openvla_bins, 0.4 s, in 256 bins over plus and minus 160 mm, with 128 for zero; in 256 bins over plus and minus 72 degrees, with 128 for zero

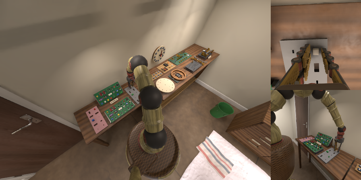R -54 -52 1178, 0 59 81, 78 -51 37, 28. Base. Camera 959, 0 -59 -81

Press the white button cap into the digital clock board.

128 128 129 128 128 128 17 128 128 128
